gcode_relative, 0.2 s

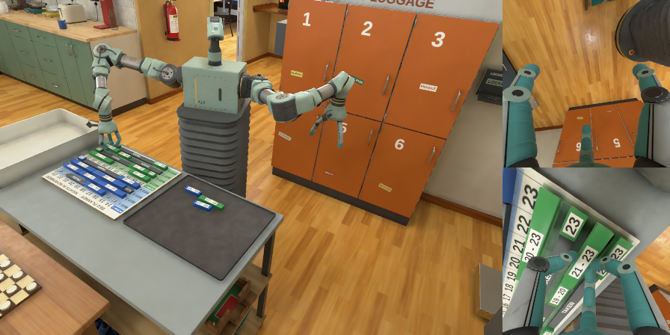R 240 -491 42, 3 -1 -100, -95 32 -3, 16, tips 0 -23 147, 6 11 142, -6 11 142. L 182 580 257, 0 0 -100, 0 -100 0, 142, tips 0 82 147, 71 -41 147, -71 -41 147. Base. Camera 1464 463 904, -81 -14 -56, -21 98 6

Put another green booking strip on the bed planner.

T1 G91 G1 X0.5 Y-0.1 Z-1.9 A0.0 B0.0 C0.0 S1.5
T1 M100 (thumb) 0.0 -11.5 6.6
T1 M100 (index) 5.8 6.1 5.3
T1 M100 (middle) -5.4 7.9 5.5
